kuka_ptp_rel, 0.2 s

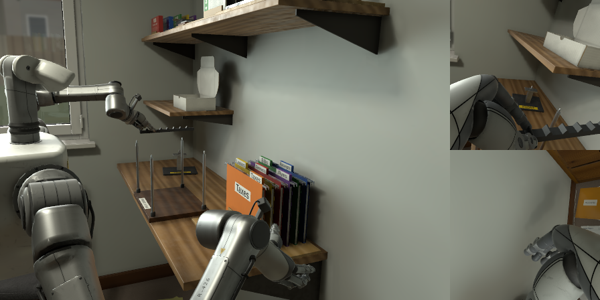R joints -2 54 27 129 -128 76 -38, 539 -403 214, 85 49 -17, 23 -66 -71, 104, tips 9 -10 133, 25 112 135, 7 113 135, -11 113 131. L joints 109 110 -100 112 -127 63 -50, 596 557 345, 75 -10 -65, -18 -98 -6, 0, tips 17 -40 134, 17 -63 135, 7 -48 68, -11 -46 61. Torso joints 741. Base. Camera -26 -978 619, 53 82 -22, 84 -54 2

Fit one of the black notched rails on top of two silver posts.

L: PTP_REL {A1 -2.92, A2 1.17, A3 -0.50, A4 -6.62, A5 1.77, A6 -7.01, A7 -5.24}
